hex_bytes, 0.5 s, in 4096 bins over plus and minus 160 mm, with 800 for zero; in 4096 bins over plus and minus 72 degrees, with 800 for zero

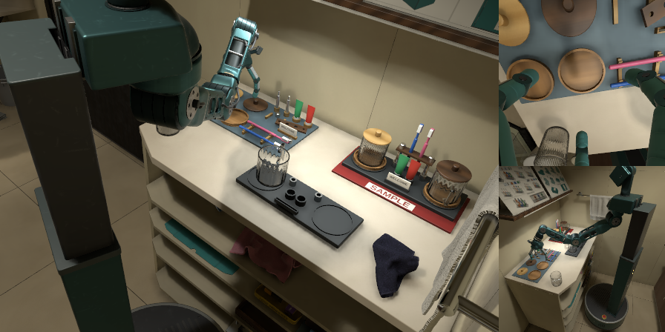R 9 691 1253, 0 100 -1, 18 -1 -98, 120, tips 0 -68 152, 59 34 153, -59 34 152. Base. Camera 821, 5 63 77, 100 -8 0

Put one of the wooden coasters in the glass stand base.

7F87E7B398038047FC2F8800800800800800800800800800800800800
